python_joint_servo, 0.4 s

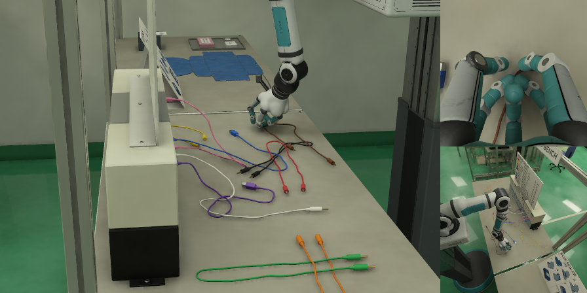R joints -3 79 113 -132 41 -20, 444 -101 15, 29 -47 -83, -85 26 -45, 21, tips 0 -25 147, 23 -7 147, 4 8 143, 13 -17 93, -6 1 144. Torso joints 970. Base. Camera 843 1965 716, -12 -93 -35, -99 12 0
arm.servo_j([-0.055, 1.375, 1.972, -2.296, 0.710, -0.350])
arm.gripper.move(0.021)
arm.move_thumb(0.000, -0.025, 0.147)
arm.move_index(0.023, -0.007, 0.147)
arm.move_middle(0.004, 0.008, 0.143)
arm.move_ring(0.013, -0.017, 0.093)
arm.move_little(-0.006, 0.001, 0.144)
torso.move(0.970)
base.move(0.000, 0.000, 0.000)

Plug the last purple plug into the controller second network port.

arm.servo_j([-0.075, 1.327, 2.010, -2.254, 0.698, -0.355])
arm.gripper.move(0.019)
arm.move_middle(0.002, 0.006, 0.141)
arm.move_ring(0.013, -0.017, 0.094)
arm.move_little(0.000, 0.005, 0.141)
